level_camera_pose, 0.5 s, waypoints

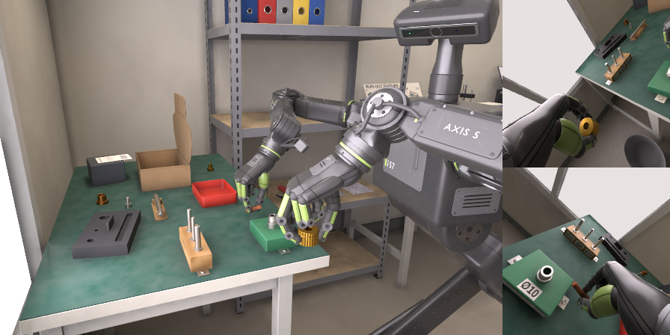R 4 367 844, 0 100 -1, -88 0 -47, 0, tips 15 36 124, 16 57 126, 7 44 66, -10 41 59, -22 40 53. L 93 273 523, 0 100 1, 100 0 0, 25, tips 15 -27 124, 23 -68 125, 6 -66 125, -11 -43 56, -22 -42 51. Base. Camera 417, 0 29 96, 100 0 0
R501592461500600499412500453000t500500500i500500500m500500500r500500500l500500500 L523568381500600501600500500025t500500500i500500500m500500500r500500500l500500500 B500500500

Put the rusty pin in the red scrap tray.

R492583475496599511410501456000t501508498i501493498 L523568381500600501600500500010t503471489i498516495m499513495
